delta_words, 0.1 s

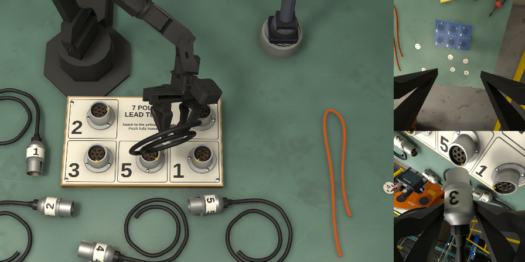R -8 1256 523, -9 66 -75, 81 49 33, 39. L 723 1122 450, -5 100 2, 100 5 4, 66. Camera 1405, 3 92 39, 100 -3 0

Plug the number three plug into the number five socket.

R left 24 near 3 tipnear 2 cw 9 tipright 10 close 4 L right 0 tipaway 0
